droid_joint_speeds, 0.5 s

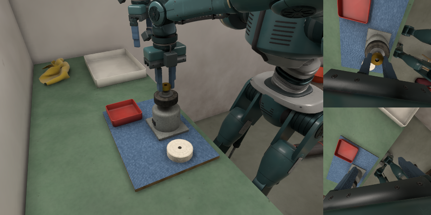R joints 110 59 -94 106 -75 100 -88, 427 -276 246, -1 0 -100, -70 -72 1, 110. L joints 113 5 -112 83 -64 75 161, 455 -33 171, 0 0 -100, -100 0 0, 29. Torso joints 401. Base. Camera 703 500 489, -33 -76 -56, -91 42 -3

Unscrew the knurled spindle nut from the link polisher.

[0.00, -0.01, 0.00, -0.01, 0.00, 0.00, 0.00, 0.00, 0.00, 0.00, 0.00, -0.01, 0.00, 0.00, 0.01, 0.63, 0.000, 0.000, 0.000, 0.000]
